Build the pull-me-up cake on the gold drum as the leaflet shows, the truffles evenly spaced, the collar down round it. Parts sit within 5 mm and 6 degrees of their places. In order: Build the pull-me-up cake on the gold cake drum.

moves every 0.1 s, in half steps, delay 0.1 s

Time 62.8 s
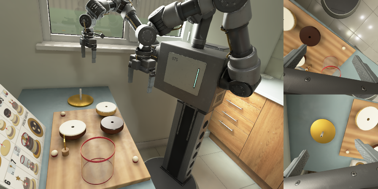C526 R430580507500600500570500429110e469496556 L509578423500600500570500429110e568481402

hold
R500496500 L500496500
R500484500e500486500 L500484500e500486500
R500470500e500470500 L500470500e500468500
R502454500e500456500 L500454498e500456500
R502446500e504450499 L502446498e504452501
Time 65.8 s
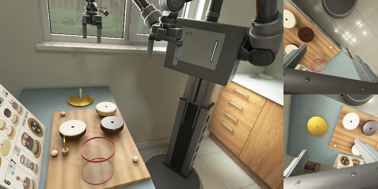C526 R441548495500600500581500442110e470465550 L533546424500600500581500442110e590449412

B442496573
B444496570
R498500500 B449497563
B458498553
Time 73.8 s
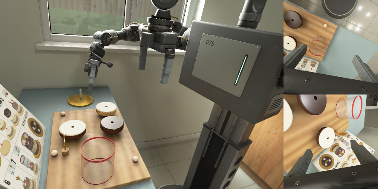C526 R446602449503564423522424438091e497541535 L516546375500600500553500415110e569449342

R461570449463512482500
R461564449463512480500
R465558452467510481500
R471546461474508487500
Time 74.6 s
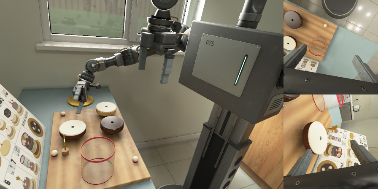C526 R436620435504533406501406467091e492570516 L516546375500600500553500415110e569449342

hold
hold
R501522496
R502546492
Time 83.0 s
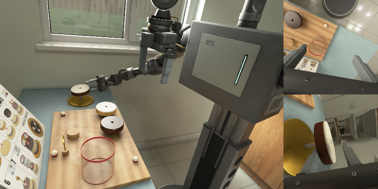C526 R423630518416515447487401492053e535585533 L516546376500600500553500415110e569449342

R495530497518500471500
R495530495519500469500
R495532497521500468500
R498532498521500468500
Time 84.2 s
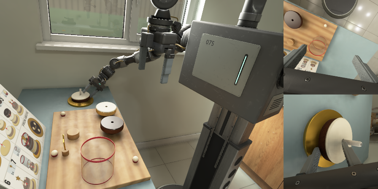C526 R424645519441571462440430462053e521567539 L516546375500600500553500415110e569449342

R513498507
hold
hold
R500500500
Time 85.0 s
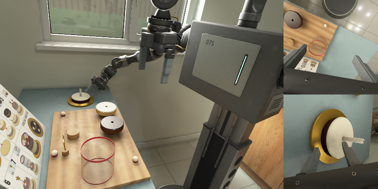C526 R427642520441571462440430462053e525564543 L516546376500600500553500415110e569449342

R544438466491482514500
R564454456484476519500
R573464452481470523500
R578474449479468522500e567510510
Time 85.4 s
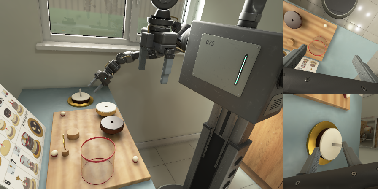C526 R434632515440565453449424460053e534562546 L516546375500600500553500415110e569449342

R576478446477470522500e558510506
R576482446476470520500
R576482448476470520500
R576482450476470518500
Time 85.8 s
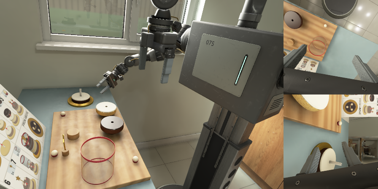C526 R451627504445545430472411464053e549565547 L516546376500600500553500415110e569449342

R577484450474470517500
R575486454475472513500
R568486457477474512500
R556488465480478508500
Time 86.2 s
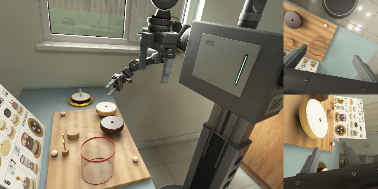C526 R466623494456527414488404476053e554567547 L516546376500600500553500415110e569449342

R542492474484484507500
R524496484491490504500
R509498494
hold
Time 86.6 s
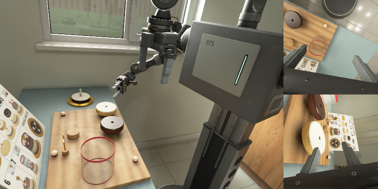C526 R473622490463518409493402484053e554567546 L516546375500600500553500415110e569449342

hold
hold
R498518498500500500514
R499536494
R498548491
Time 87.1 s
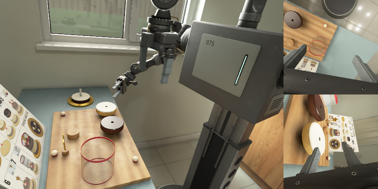C526 R473623489464517408494402484053e553568546 L517546375500600500553500415110e569449342

R498546491
R494544489
R493540482
R491532472
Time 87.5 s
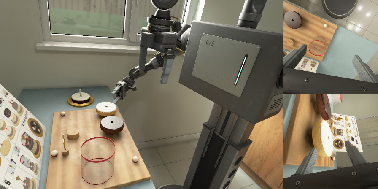C526 R473632488464517408494401484067e549573543 L516546376500600500553500415110e569449342

R489522465
R486510460
R485502462
R491498474
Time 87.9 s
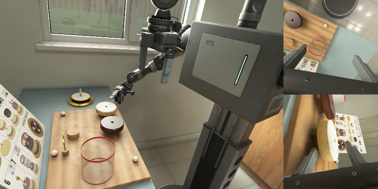C526 R470637481464517408494401484067e546578540 L516546376500600500553500415110e569449342

hold
hold
hold
R500500500
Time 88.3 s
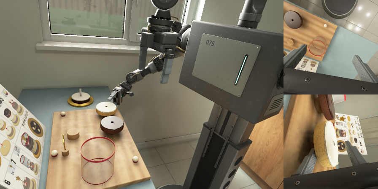C526 R469637478464517408494402484067e546579539 L516546376500600500553500415110e569449342

R500500500500500500460
R500500500500500500460
R500500500500500500460
R500500500500500500462
hold
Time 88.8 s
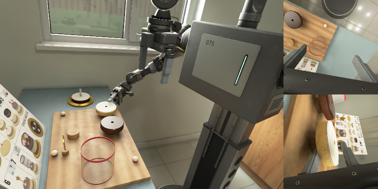C526 R469637478464517408494402484041e546579539 L516546375500600500553500415110e569449342

hold
hold
hold
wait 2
R495474503500502500500
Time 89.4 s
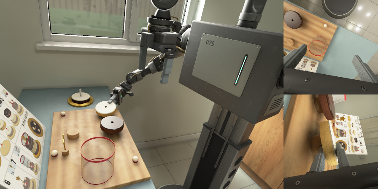C526 R469637478464517408494402484025e546579539 L516546376500600500553500415110e569449342

R485448511500506500500e517476518
R466434528500514500500
R444438544500522500500
R425452558498528502500
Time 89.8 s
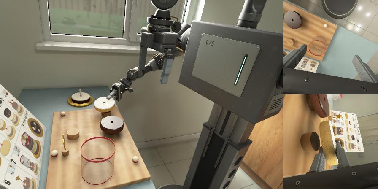C526 R464628482458518411492402484025e550575542 L516546375500600500553500415110e569449342

R413468568498532502500
R408484573498534500500
R405492575500536500500
R408498573500536502500
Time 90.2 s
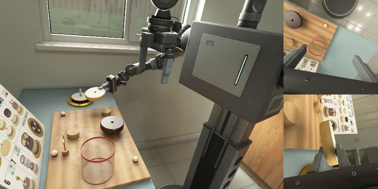C526 R449622494442518421489402486025e548577541 L516546376500600500553500415110e569449342

R409500575500536502500
R414502570500534500500
R422504564500530500500
R439510551500524500500
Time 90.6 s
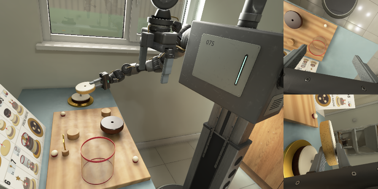C526 R431622508425518436486402489025e542581537 L516546376500600500553500415110e569449342

R458514536500518500500
R478508518
R493502507
hold
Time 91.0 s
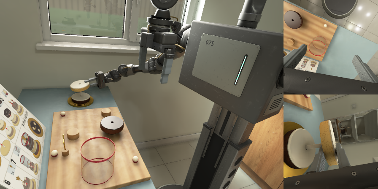C526 R421624517417518447485402491025e536584534 L516546376500600500553500415110e569449342

R500498498500502502500
R500498498
hold
hold
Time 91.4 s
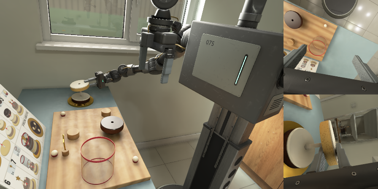C526 R421624516417517447485402491025e536584534 L516546376500600500553500415110e569449342

R502510502
R504522503
R504528503
R502526500
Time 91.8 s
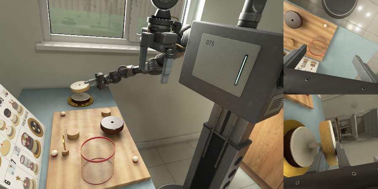C526 R422628517417517447485401491025e535585532 L516546376500600500553500415110e569449342

R500514500
hold
R502498500
hold
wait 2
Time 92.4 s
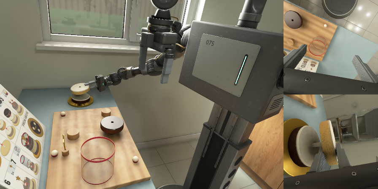C526 R422630517417517447485402491025e534586532 L516546376500600500553500415110e569449342

hold
R500498500
hold
hold
R500498500500500500527
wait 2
R502500500
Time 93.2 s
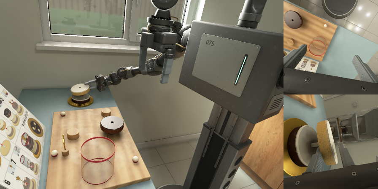C526 R421630517417517447485402491044e534586532 L516546376500600500553500415110e569449342

hold
hold
R500504498503500495500
R498510498509500486500
R496514497515500477500e493468523
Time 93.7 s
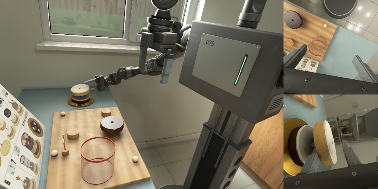C526 R421631517417520448483402490052e534585533 L516546376500600500553500415110e569449342

R496518497518500471500
R496518497520500471500
R498520498521500469500
R500516500519500469500
